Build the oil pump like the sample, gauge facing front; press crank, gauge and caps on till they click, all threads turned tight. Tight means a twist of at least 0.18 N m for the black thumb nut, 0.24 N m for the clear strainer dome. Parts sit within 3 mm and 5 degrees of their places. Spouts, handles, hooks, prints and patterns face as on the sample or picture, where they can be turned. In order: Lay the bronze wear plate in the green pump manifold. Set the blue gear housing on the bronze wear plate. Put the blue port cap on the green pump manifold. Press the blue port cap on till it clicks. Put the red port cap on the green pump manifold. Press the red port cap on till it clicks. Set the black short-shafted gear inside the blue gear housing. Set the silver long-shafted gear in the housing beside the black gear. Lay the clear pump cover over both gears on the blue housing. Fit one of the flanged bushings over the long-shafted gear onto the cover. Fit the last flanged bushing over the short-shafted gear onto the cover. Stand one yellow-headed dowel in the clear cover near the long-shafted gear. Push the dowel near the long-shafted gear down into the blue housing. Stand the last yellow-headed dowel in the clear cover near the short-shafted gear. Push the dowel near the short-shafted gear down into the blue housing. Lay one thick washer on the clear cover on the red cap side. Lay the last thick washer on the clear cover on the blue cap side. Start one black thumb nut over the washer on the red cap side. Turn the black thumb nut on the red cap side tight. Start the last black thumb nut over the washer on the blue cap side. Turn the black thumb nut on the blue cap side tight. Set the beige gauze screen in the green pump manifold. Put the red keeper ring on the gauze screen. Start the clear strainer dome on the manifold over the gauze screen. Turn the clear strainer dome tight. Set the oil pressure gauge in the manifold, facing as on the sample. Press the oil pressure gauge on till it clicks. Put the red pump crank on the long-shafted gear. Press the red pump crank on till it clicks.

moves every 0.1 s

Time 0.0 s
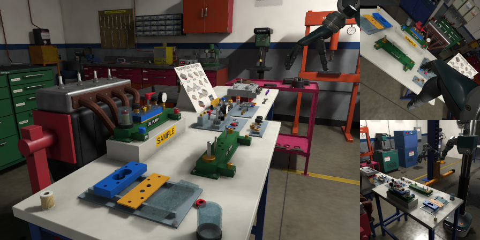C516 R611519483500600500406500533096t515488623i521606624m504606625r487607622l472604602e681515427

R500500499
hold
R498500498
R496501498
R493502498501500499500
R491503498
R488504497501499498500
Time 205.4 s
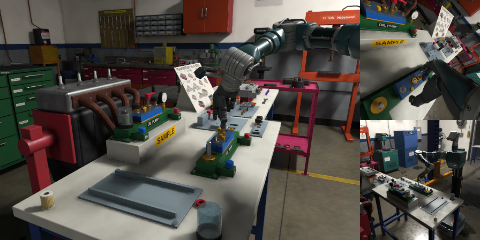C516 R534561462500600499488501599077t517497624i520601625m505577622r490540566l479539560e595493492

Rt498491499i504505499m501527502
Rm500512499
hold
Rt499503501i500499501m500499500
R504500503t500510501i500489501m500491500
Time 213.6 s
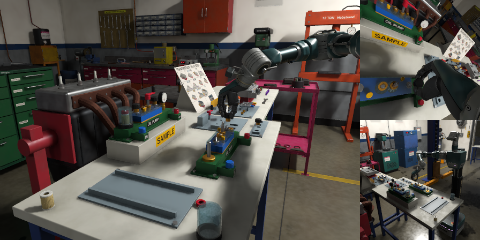C516 R545563487500600500442500582021t515528624i524562625m506565625r490543556l478542551e635502502

R499506496
R500503498
hold
hold
hold
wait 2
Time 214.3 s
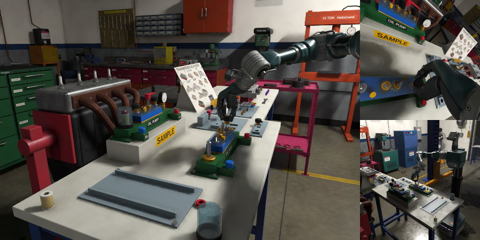C516 R545565487500600499442501581021t515528624i524562625m506565625r490543556l478542551e634503501

R500501499501500501500
R499503500
R499504499501500500500
R500504499
R501505498
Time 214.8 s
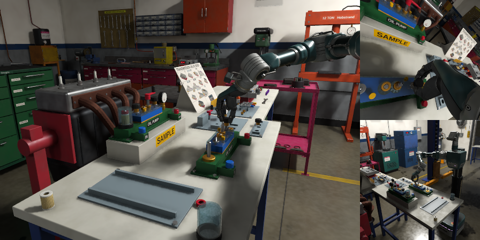C516 R544567487500600500442500581021t515528624i524562625m506565625r490543556l478542551e633503501

R501506499
R500505499
R500503499
hold
hold
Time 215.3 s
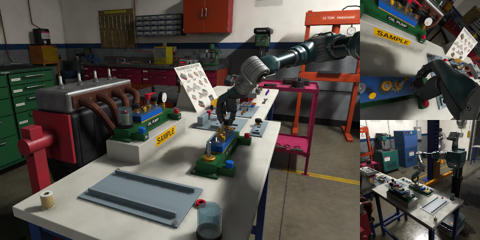C516 R544569487500600500442500581021t515527624i524562625m507564625r490543556l478542551e633504501

R501500499500510500500
R501500499500521500500
R500500499500536500500
R501500499500548500500
R501500499501554499500
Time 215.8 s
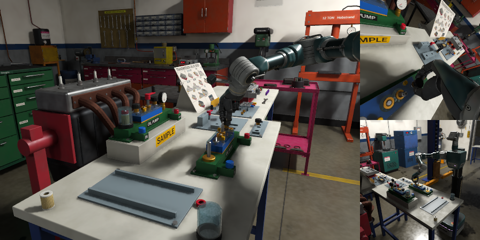C516 R544569487499600500495500600021t516527624i524562625m507564625r490543556l478542551e621506500

R501500499500555499500e456499490
R502500498500555500500e458484489
R502500498501555500500
R502500498501555499500
R502500498500554499500
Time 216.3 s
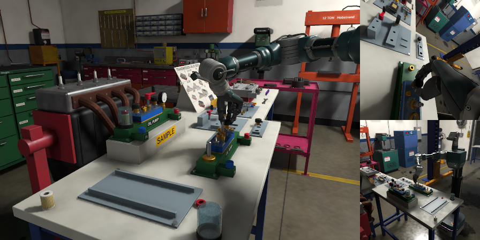C516 R544569487500600501575500566021t516528624i524562625m507564625r490543556l478542551e601506495

R502500498500554500500
R502499498500555501500
R502500497500555501500
R501500497500555500500e496475500
R501499497500555500500
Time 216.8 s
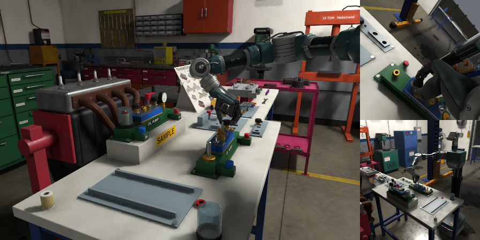C516 R545569487500600501594500467021t517527624i524562625m507564625r490543556l478542551e597504493

R501499497501557501500
R501500497500556501500
R500500497499555501500
R500499497499555501500
R500499497500554501500e540491512
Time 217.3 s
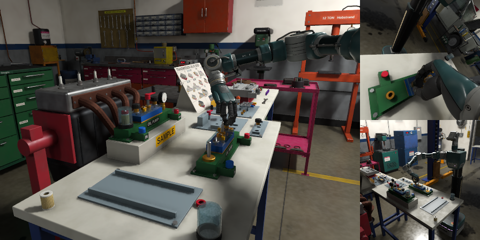C516 R545569487500600501522501402021t517527624i524562625m507564625r490543556l478542551e611502498

R500500497500554500500
R500500498500555500500
R500499498500555501500
R500500498501554501500
R499500498500549501500
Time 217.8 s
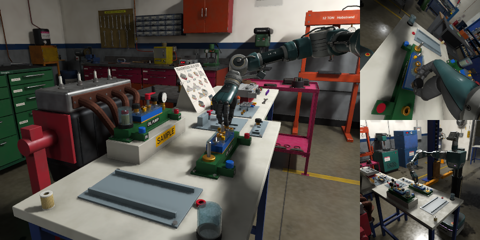C516 R545569487500600501432501427021t516527624i524562625m507564625r490543556l478542551e634499502

R499500499500544501500
R500500499500535500500e520494498
R500499498500520500500
hold
hold
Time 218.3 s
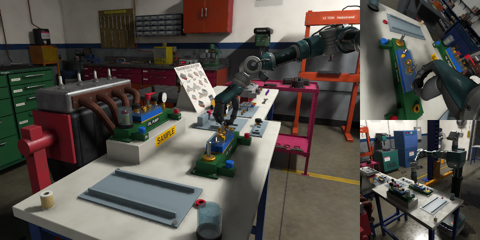C516 R544569487500600500408500460021t515527624i524562625m507564625r490543556l478542551e643497501

hold
R500499499500499500500t501511498i499495499m500496499
R500500500500497500500t500502500i500499500m500499500
R500500500501494500500t500499500i500501500m500501500
R500500499501490500500t500499500i500501500m500502500
R500500499500482500500t499498500i500502500m500502500
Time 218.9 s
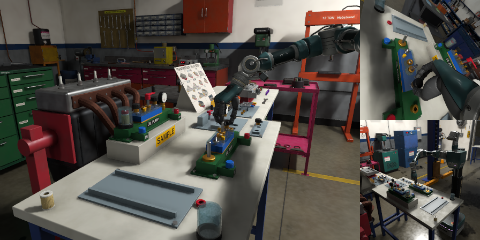C516 R544569487500600501412500452025t516525625i524563625m507565625r490543556l478542551e642497501

R501500499500473500500t499498500i500502500m500503500
R501500499500460500500t499495500i500508500m500505500r500499502l500499502
R501500498500450500500t499497499i499509499m500505500r500499504l500499503
R500499497499446500500t499499499r500497505l501498506e453503498
R500498497500445500500t500501500i500502500r500499506l500499503
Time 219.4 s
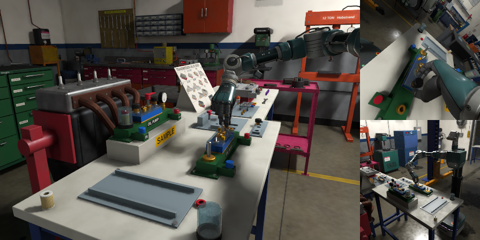C516 R544569487500600500466500406036t515521624i524573625m507571625r490541560l478541554e627499501

R501498498500445500500
R502499498500445500500i500498501r500500504l500500502
R502500499501445499500i500499500
R501500499501445499500r500500502e458496486
R501500499501445500500l500500502
